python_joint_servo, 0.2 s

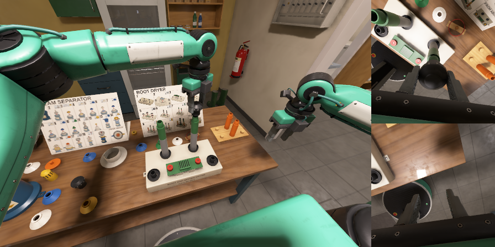R joints 94 96 -79 132 -80 102 -134, 353 -453 248, 0 0 -100, -18 -98 0, 50. L joints 115 -5 -95 76 116 -89 110, 518 -171 336, 0 0 -100, 50 -87 0, 50. Torso joints 548. Base. Head -15 42. Camera 135 -25 616, 72 -19 -67, -26 -97 0
right.servo_j([1.643, 1.679, -1.375, 2.297, -1.400, 1.772, -2.331])
right.gripper.move(0.050)
left.servo_j([2.004, -0.095, -1.663, 1.319, 2.019, -1.558, 1.914])
left.gripper.move(0.050)
torso.move(0.548)
base.move(0.000, 0.000, 0.000)
head.move(-0.262, 0.733)

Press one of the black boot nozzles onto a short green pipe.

left.servo_j([2.004, -0.095, -1.663, 1.318, 2.019, -1.559, 1.913])
left.gripper.move(0.040)
